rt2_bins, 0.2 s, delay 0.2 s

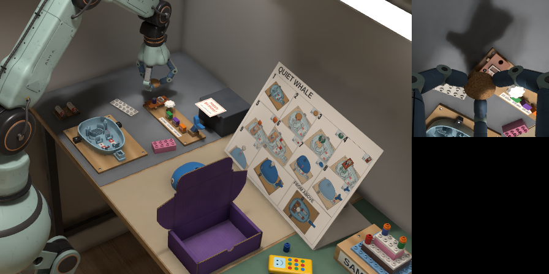R 488 166 71, 1 0 -100, 17 -99 0, 35, tips 0 -26 132, 22 13 132, -22 13 132. Base. Camera -413 -1255 1204, 49 62 -62, 81 -58 6

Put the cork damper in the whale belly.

0 92 120 127 128 128 122 218 128 128 128 128 128 128 128 128 128 128 128 128
